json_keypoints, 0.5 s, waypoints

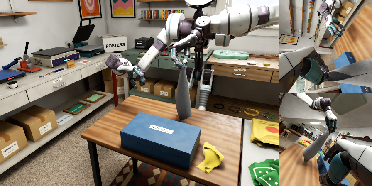R 656 -231 998, 15 55 -82, 22 79 57, 50, tips 21 22 153, 30 93 155, 6 93 154. L 693 44 1166, 63 23 -74, -34 94 1, 0, tips 21 -48 154, 30 -63 155, 6 -62 155. Base. Camera 1655 294 1456, -80 -42 -42, -45 89 -2
{"right": {"points": [637.4, -297.0, 1095.9, 648.0, -258.3, 977.5, 663.8, -202.9, 1017.9], "thumb": [21.2, 22.5, 153.2], "index": [29.9, 93.4, 154.8], "middle": [5.8, 93.1, 154.3]}, "left": {"points": [617.5, 16.5, 1255.6, 689.6, 53.5, 1166.4, 696.3, 34.7, 1166.3], "thumb": [21.1, -47.9, 153.8], "index": [29.6, -63.3, 155.1], "middle": [6.0, -61.6, 154.6]}, "base": [0.0, 0.0, 0.000]}

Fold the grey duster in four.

{"right": {"points": [633.6, -312.3, 1098.4, 643.9, -273.6, 979.9, 659.3, -217.9, 1020.4], "thumb": [21.2, 22.6, 153.3], "index": [30.0, 93.6, 154.9], "middle": [5.9, 92.3, 154.0]}, "left": {"points": [617.7, 16.5, 1255.6, 689.7, 53.6, 1166.4, 696.4, 34.7, 1166.3], "thumb": [23.9, -74.6, 143.7], "index": [28.3, -44.9, 147.8], "middle": [6.8, -54.1, 150.7]}, "base": [0.0, 0.2, 0.000]}
